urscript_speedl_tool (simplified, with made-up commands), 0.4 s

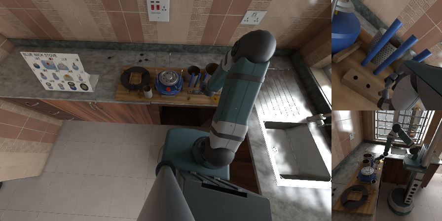R 276 768 499, 1 100 6, 20 -6 98, 0, tips 18 36 106, 18 58 108, 6 44 74. Base. Head 12 67. Camera 831, 0 92 39, 100 0 0

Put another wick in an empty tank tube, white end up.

speedl(in_tool([0.001, 0.001, -0.006, 0.00, 0.00, 0.00]), a=5)
rq_move(255)
set_thumb([0.000, 0.000, -0.002])
set_index([0.000, -0.002, -0.002])
set_middle([0.000, 0.001, -0.004])
set_base([0.000, 0.000, 0.000])
set_head([0.00, 0.00])
